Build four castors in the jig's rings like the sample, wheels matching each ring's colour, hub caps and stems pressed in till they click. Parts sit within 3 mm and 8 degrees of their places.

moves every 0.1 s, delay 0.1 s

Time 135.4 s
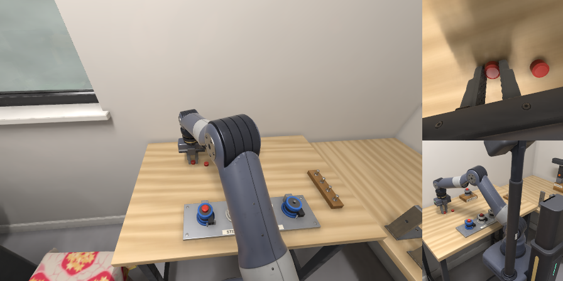C539 R476645391500600500599500511021e509556320

R505483495
R514480487
R525481477
R533484470
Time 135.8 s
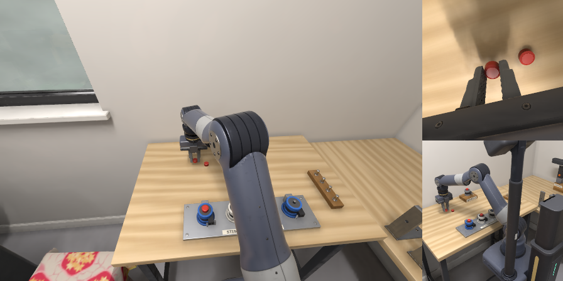C539 R481639387500600500599500511021e512553316

R537487465
R538489464
R538490464
R539491463
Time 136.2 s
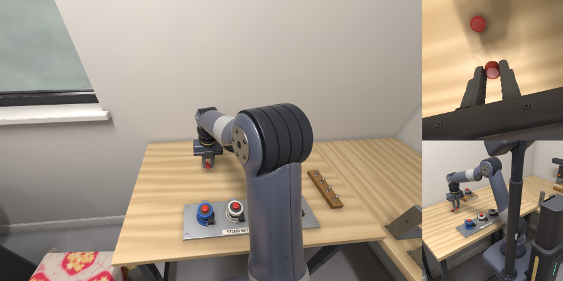C539 R497634373499600500599501511021e521541302

R539490463
R538490464
R538490464
R539490464
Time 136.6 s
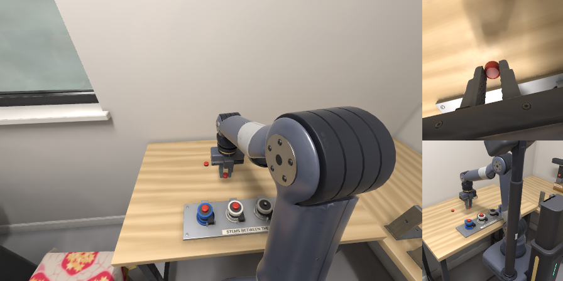C539 R514630357499600501599501511021e530534286

R539490464
R538491464
R537491465
R536493467
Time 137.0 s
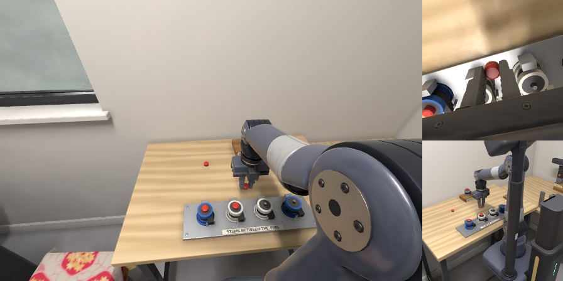C539 R530626342499600501599501511021e535531269

R532496471
R523501479
R515505487
R507504494
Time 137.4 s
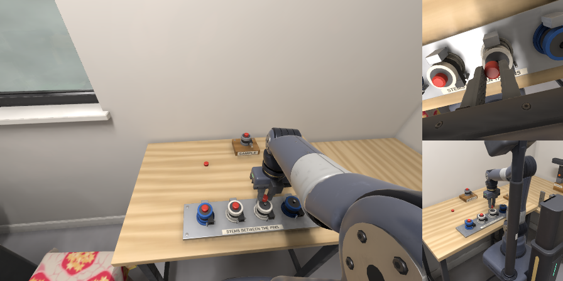C539 R542626331499600500599501511021e535531256

R502501499
hold
hold
hold
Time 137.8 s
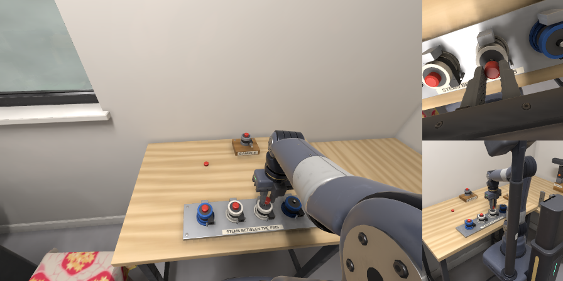C539 R544626330500600500599500511021e535531255

hold
hold
R500501501
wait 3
R500504500
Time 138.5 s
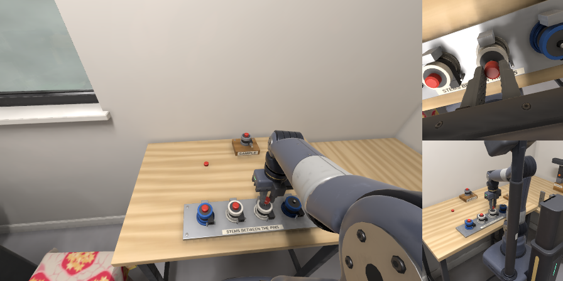C539 R543627331500600500599500511021e535531256

R500508499
R500509499
R501508500500499500500
hold
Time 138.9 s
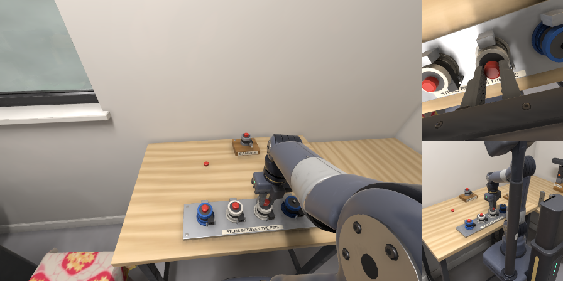C539 R543630331500600500599500511021e535531257

R500501500
hold
hold
R500501500
R500503500500500500510
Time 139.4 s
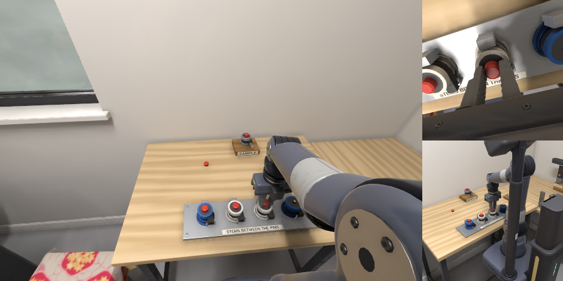C539 R543631331500600500599500512021e535531258

R501502500500500500509
R501501500
hold
R500499500
R500493500
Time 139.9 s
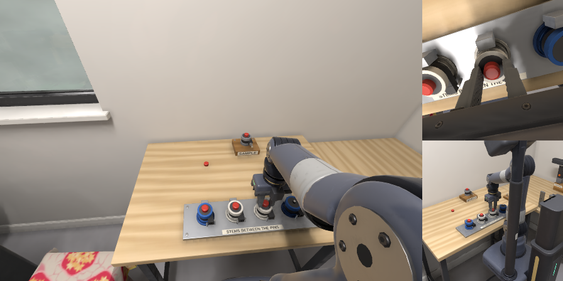C539 R543631331500600500599500512030e535531258

R500488500
R500491500
hold
hold
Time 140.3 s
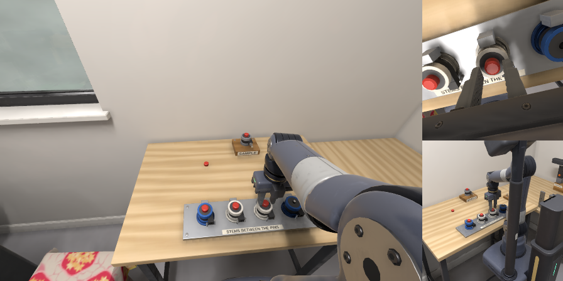C539 R543628331500600500599500512030e535531257

R501500500500500500478
hold
hold
hold
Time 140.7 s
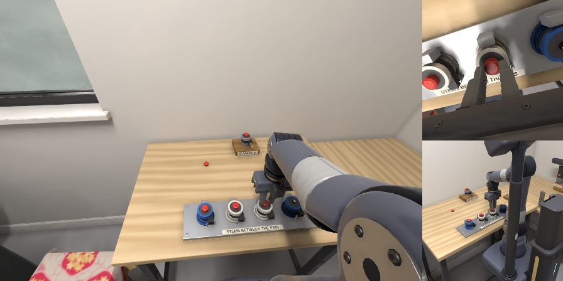C539 R543628331500600500599500512016e535531257

hold
hold
hold
R500502500
R500505500
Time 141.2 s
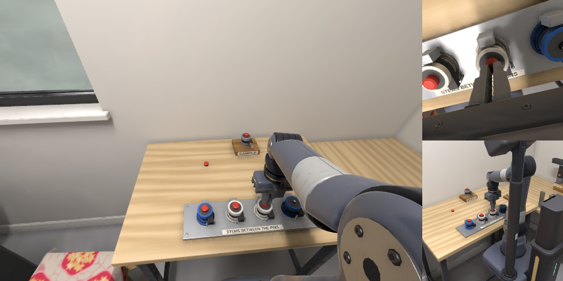C539 R543628331500600500599500512006e535531257

R500507500
R500509499
R500512499
R500514499
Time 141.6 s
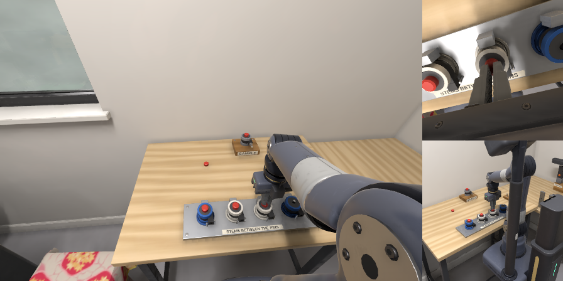C539 R543629331500600501599500512006e535531257

hold
hold
R500505499
R498496501499500500532
R489489512
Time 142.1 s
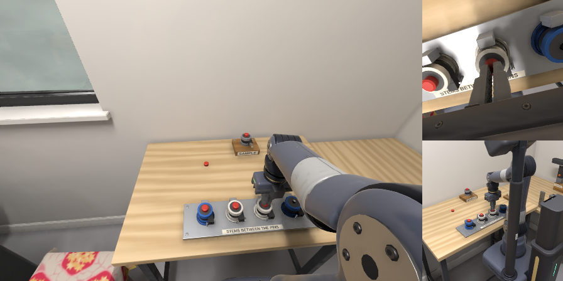C539 R543629331500600501599500512006e535531257

R479485525
R471492534
R467499539
R465503542500501501500
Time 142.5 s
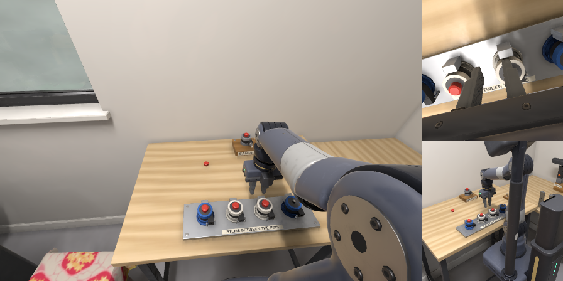C539 R535624340500600500599500512033e536531264

R464504543
R464504542
R464503542
R465503542
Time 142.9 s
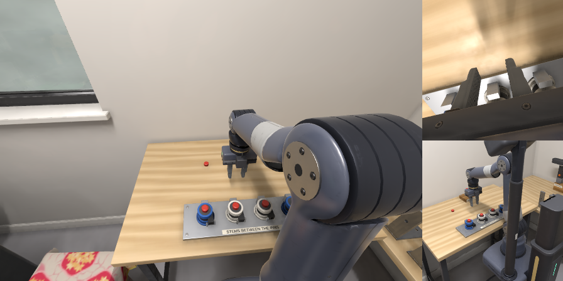C539 R519626358500600499599500511038e532533282

R464504542
R465505541
R466507540
R470513536
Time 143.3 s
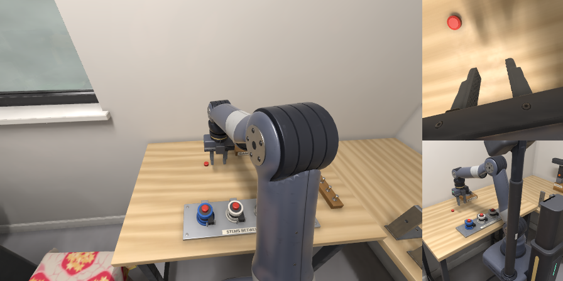C539 R503628375500600499599500511038e525540300

R475519529
R485520518
R493518508
R499510502
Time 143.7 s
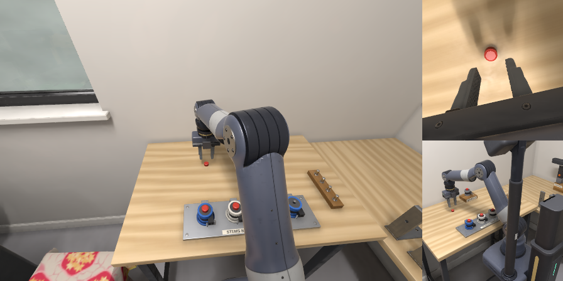C539 R492635388500600499599500511038e518549313

hold
hold
hold
hold
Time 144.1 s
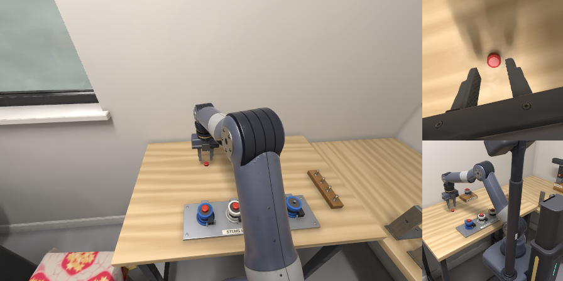C539 R491638389500600500599500511038e518550314

hold
R501499499
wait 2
R502507499
R502515499
R502518499
R501516500
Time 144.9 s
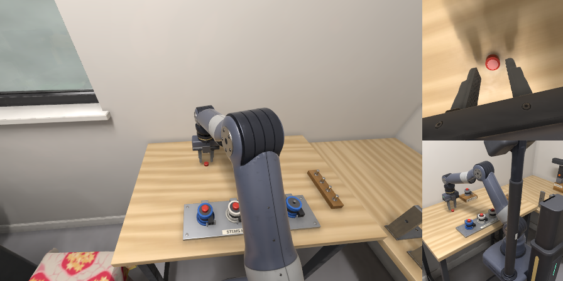C539 R492641388500600500599500511038e517550315

R501509499
hold
R501499499
R501499500500500500462
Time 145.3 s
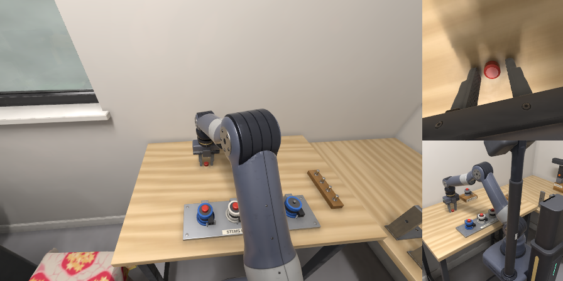C539 R492645389500600500599500511038e517551316

hold
hold
hold
hold
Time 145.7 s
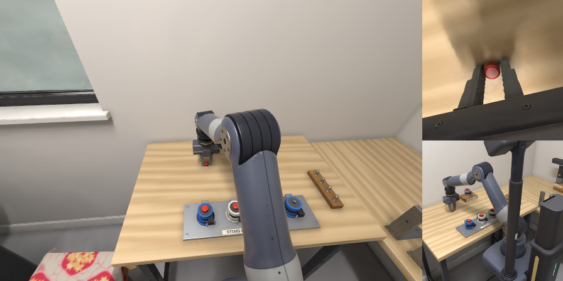C539 R492645389500600500599500511022e517551317

hold
R501498498
R503492497
R507485494
R519483486
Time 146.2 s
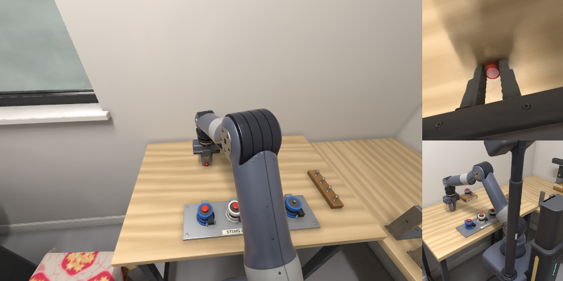C539 R492644388500600500599500511021e517551316

R531484477
R539486470
R542488467
R542489467
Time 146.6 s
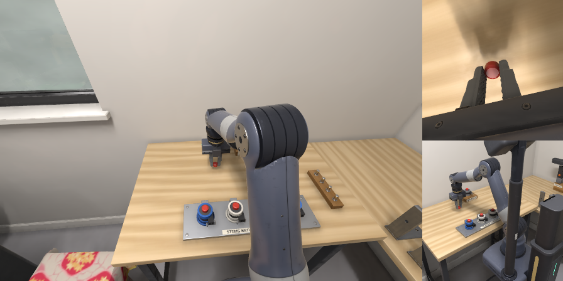C539 R504638380499600500599501511021e524543306

R543488467
R544488467
R543489468
R543489468
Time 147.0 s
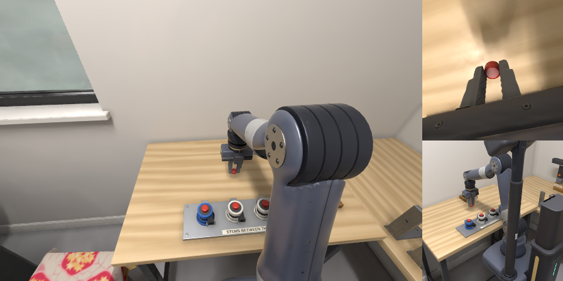C539 R523633366499600500599501511021e532536292

R543489467
R543489467
R543489467
R543489468
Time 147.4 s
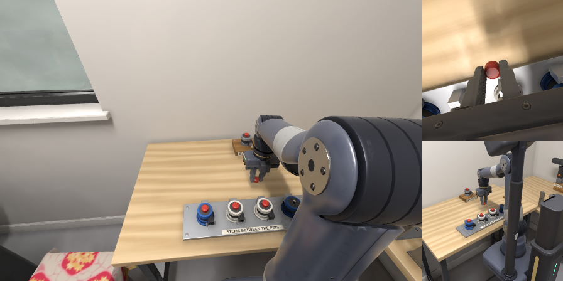C539 R542628352499600500599501511021e537532277

R543489468
R540492470
R536496473
R527502481
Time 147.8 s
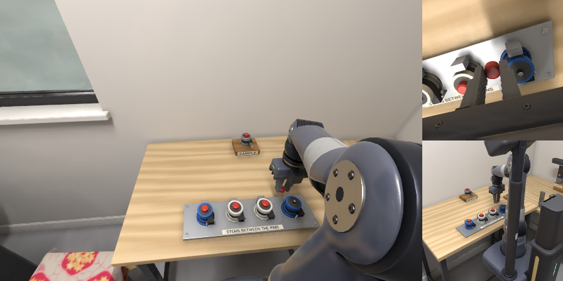C539 R560624339499600500599501511021e537531266

R517507488
R508506495
R502502499500499500500
hold
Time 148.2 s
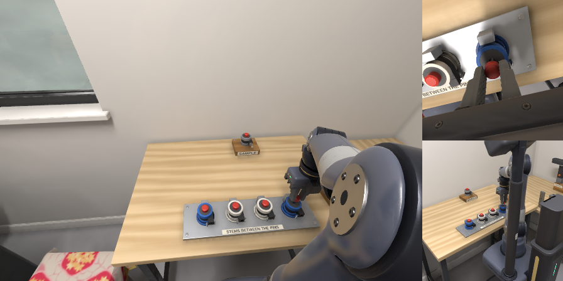C539 R568626333500600500599500511021e537531265

hold
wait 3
R500500501
hold
hold
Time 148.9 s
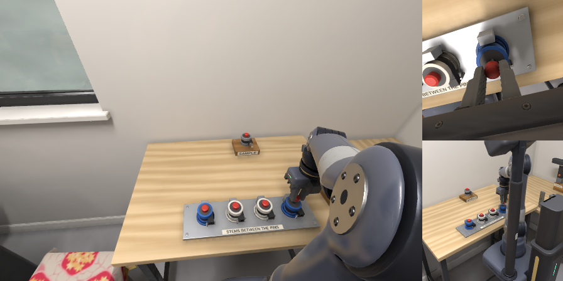C539 R568626333500600500599500512021e537531265

hold
R500505500
R500509499
R500509499
R500507500
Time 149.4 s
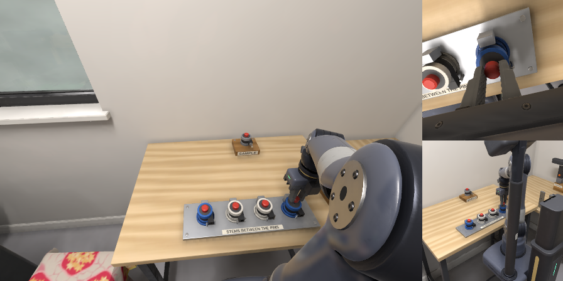C539 R568628333499600500599501512021e537531266

R500504500
hold
hold
hold
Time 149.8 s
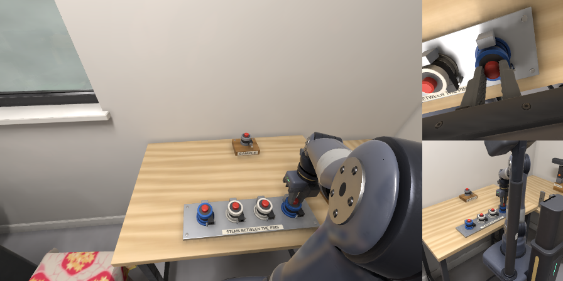C539 R568630333500600500599500512021e538531267

R500502500
R500503500500500500510
R500503500500500500509
hold
hold
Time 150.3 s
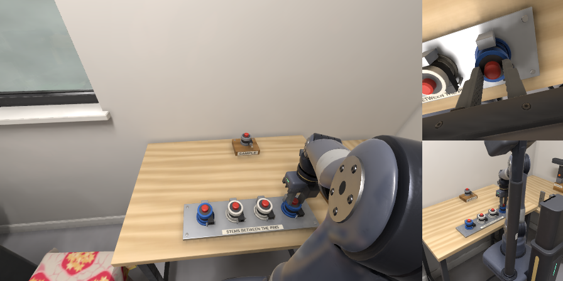C539 R568631333500600500599500512031e538531267

R501498500
R501493500
R500488500
R500491499
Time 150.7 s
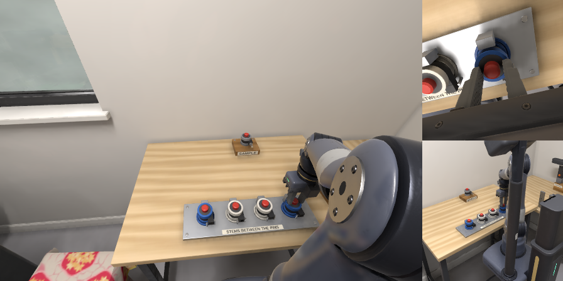C539 R568630333500600500599500512030e538531267

hold
hold
R500500500500500500477
hold
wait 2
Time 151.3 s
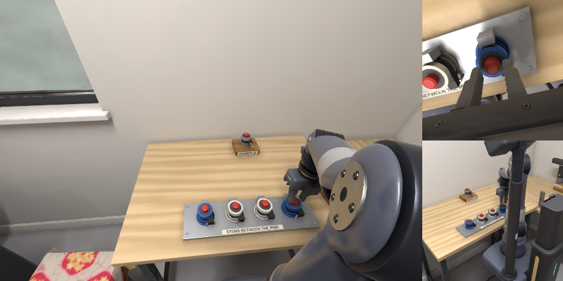C539 R568628333500600500599500512030e537531265

hold
hold
hold
hold
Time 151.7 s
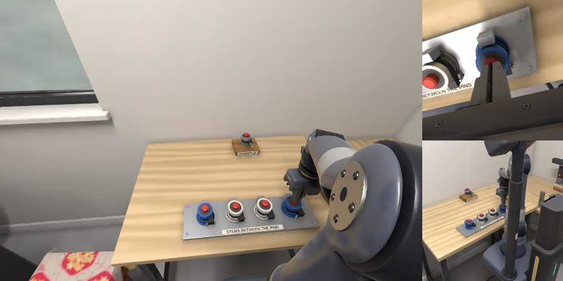C539 R568628333500600500599500512004e537531265

R500500500
R500503500
R500505500
R500507500
R500509500
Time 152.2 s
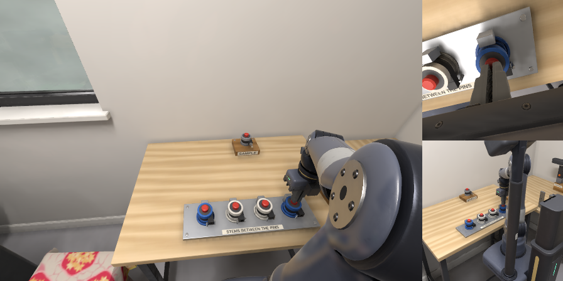C539 R568629333500600500599500512004e537531266

R500512500
R500514500
hold
hold
R500506500
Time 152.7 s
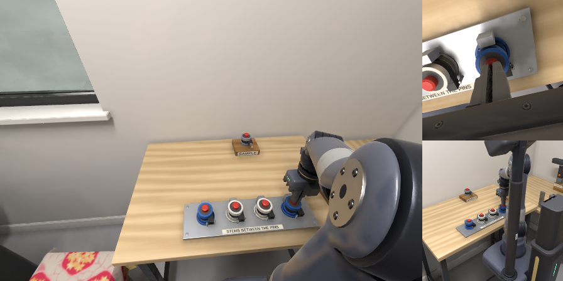C538 R568629334500600501599500512004e538531267

R500498500
R500490500
R500484500
R500489499
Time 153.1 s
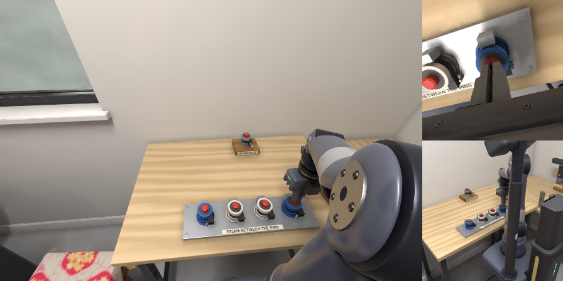C539 R568627333500600500599500512004e537531265

R500496500
hold
hold
B499500500
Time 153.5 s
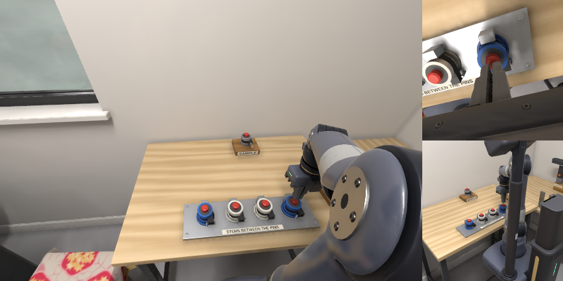C539 R568624333500600500599500512004e536531264

B490500500
B475500500
B460500500
B452500500
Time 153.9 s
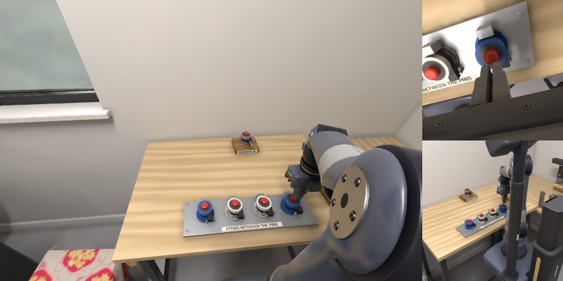C539 R568624333500600500599500512004e537531263

B452500500
B459500500
B473500500
hold
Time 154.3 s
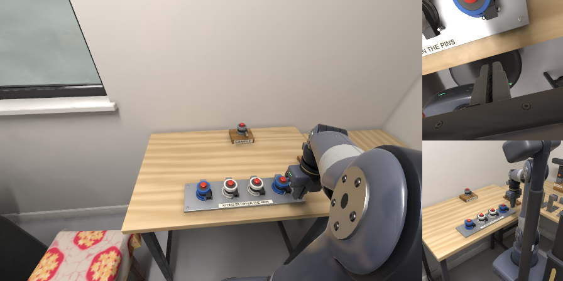C538 R568624334500600500599500512004e536531265

hold
R501501503499499500523 B500500500
R504500506497496499500
R507500512494493499500
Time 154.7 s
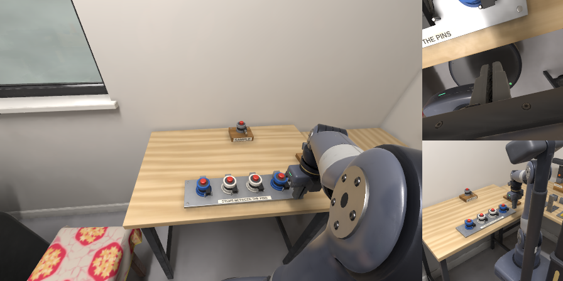C539 R568624333500600500599500512005e537531264

R511502522489488498500
R516503529486484497500
R519503532484482495500
R519502533484482494500
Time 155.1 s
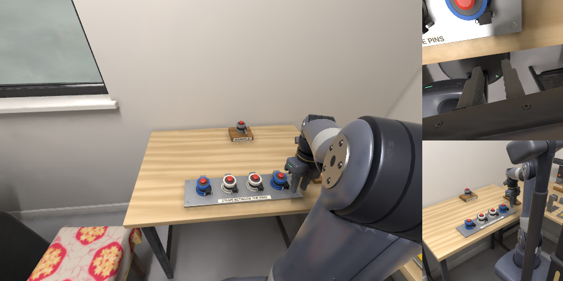C539 R573625342504599485596500529027e542533280

R519501533485482493500
R520501534486481492500
R521501534486481491500
R521501535487482490500
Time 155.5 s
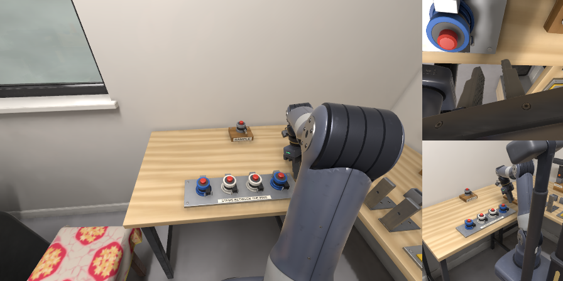C539 R581625357521592466584500554027e547541302

R521501535488482489500
R520500535488482488500
R521500536489481487500
R521500537490481486500
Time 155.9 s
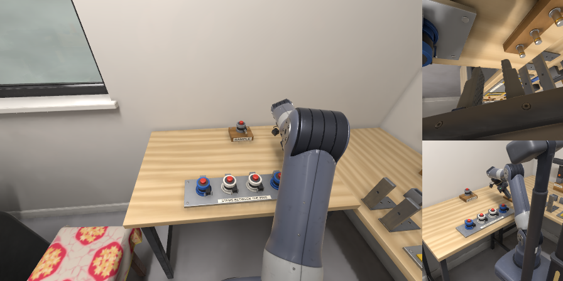C539 R590626373546579459566501575027e547552319

R521499537491481486500
R521500538492481485500
R521503536494482485500
R518506534495483486500
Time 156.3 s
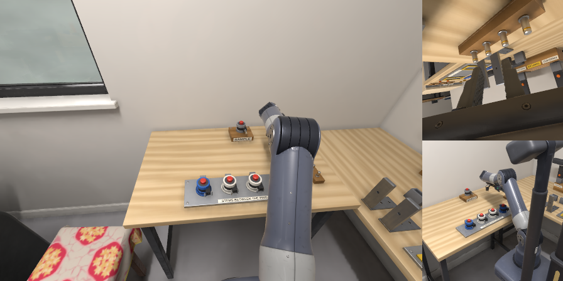C539 R598626390572561465543501590027e545563331

R513509524497488490500
R508510514499493495500
R504507505
hold
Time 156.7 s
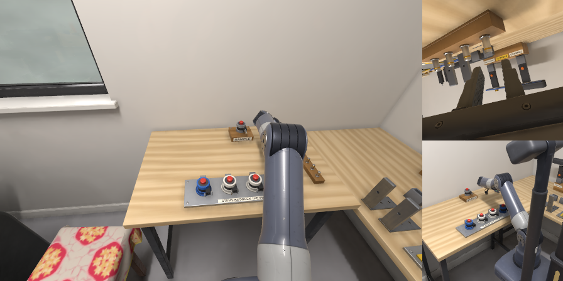C539 R604630401585547476526501596027e545571337

hold
R500499499
hold
hold
R500499499
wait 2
R503503497
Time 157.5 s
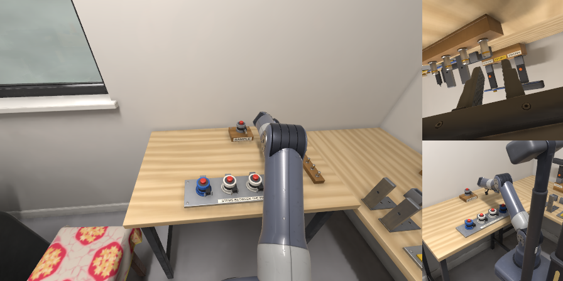C539 R604630402585547477526501597027e545572337

R505508496
R506512496
R506514496
R504513496
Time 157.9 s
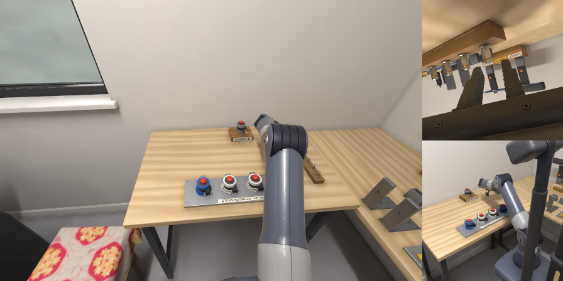C539 R606633401585547477526501597027e546572338

R502510498500500500473
R500505499
hold
hold
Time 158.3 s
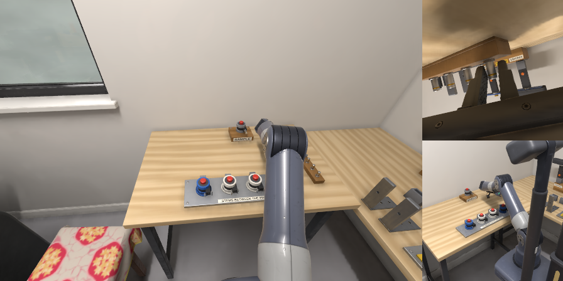C539 R607638400585547477526501597013e546574338

hold
hold
R500498499
R500491499
R500483499501501500500
